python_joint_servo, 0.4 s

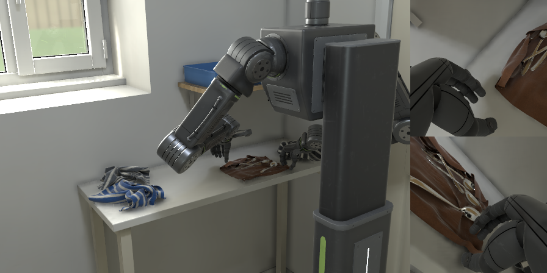R joints -23 32 -27 120 -27 -48 55, 364 -195 821, 26 -5 -97, 97 0 26, 25, tips 13 21 104, 20 57 105, 6 58 105, -8 33 55, -18 33 50. L joints 21 36 -60 118 2 -60 55, 432 52 887, 14 -13 -98, -94 30 -17, 30, tips 13 -18 104, 18 -61 105, 3 -61 105, -11 -61 102, -23 -62 92. Torso joints 823. Base. Camera -828 902 1420, 82 -50 -29, -53 -85 -3
right.servo_j([-0.402, 0.567, -0.466, 2.087, -0.476, -0.833, 0.965])
right.gripper.move(0.025)
right.move_thumb(0.013, 0.021, 0.104)
right.move_index(0.020, 0.057, 0.105)
right.move_middle(0.006, 0.058, 0.105)
right.move_ring(-0.008, 0.033, 0.055)
right.move_little(-0.018, 0.033, 0.050)
left.servo_j([0.359, 0.635, -1.053, 2.057, 0.033, -1.048, 0.967])
left.gripper.move(0.030)
left.move_thumb(0.013, -0.018, 0.104)
left.move_index(0.018, -0.061, 0.105)
left.move_middle(0.003, -0.061, 0.105)
left.move_ring(-0.011, -0.061, 0.102)
left.move_little(-0.023, -0.062, 0.092)
torso.move(0.823)
base.move(0.000, 0.000, 0.000)

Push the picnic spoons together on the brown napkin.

right.servo_j([-0.287, 0.622, -0.484, 2.133, -0.272, -0.926, 0.906])
right.gripper.move(0.037)
right.move_thumb(0.013, 0.014, 0.104)
right.move_index(0.020, 0.064, 0.105)
right.move_middle(0.006, 0.065, 0.105)
left.servo_j([0.360, 0.635, -1.052, 2.058, 0.035, -1.049, 0.966])
